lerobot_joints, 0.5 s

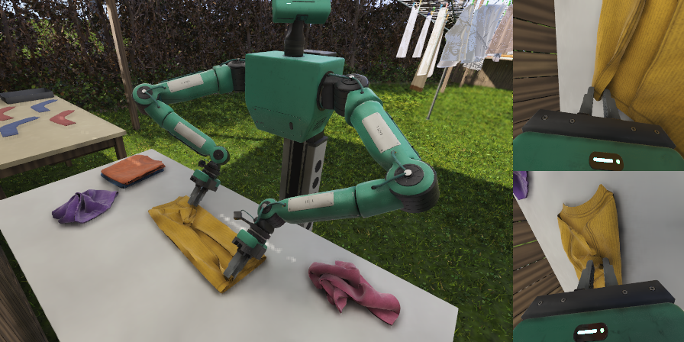R joints 80 30 -128 126 -162 85 36, 470 -136 840, 65 -8 -75, -75 9 -66, 18. L joints 69 47 -110 110 1 -56 9, 612 203 833, 78 -9 -62, -61 8 -78, 18. Torso joints 690. Base. Camera 973 573 1461, -68 -54 -49, -64 77 3
{"right_j1.pos": 79.9, "right_j2.pos": 29.7, "right_j3.pos": -127.7, "right_j4.pos": 126.1, "right_j5.pos": -162.4, "right_j6.pos": 84.8, "right_j7.pos": 36.1, "right_grip.pos": 16, "left_j1.pos": 68.5, "left_j2.pos": 46.8, "left_j3.pos": -110.2, "left_j4.pos": 110.3, "left_j5.pos": 0.6, "left_j6.pos": -56.2, "left_j7.pos": 9.1, "left_grip.pos": 16, "t1.pos": 690.2, "forward.pos": 0.0, "left.pos": 0.0, "turn_left.pos": 0.0}

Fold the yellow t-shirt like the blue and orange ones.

{"right_j1.pos": 82.5, "right_j2.pos": 31.5, "right_j3.pos": -125.0, "right_j4.pos": 131.0, "right_j5.pos": -154.5, "right_j6.pos": 84.7, "right_j7.pos": 33.8, "right_grip.pos": 30, "left_j1.pos": 71.5, "left_j2.pos": 48.9, "left_j3.pos": -110.6, "left_j4.pos": 116.5, "left_j5.pos": 8.7, "left_j6.pos": -59.1, "left_j7.pos": 4.9, "left_grip.pos": 30, "t1.pos": 690.4, "forward.pos": 0.0, "left.pos": 0.1, "turn_left.pos": 0.0}
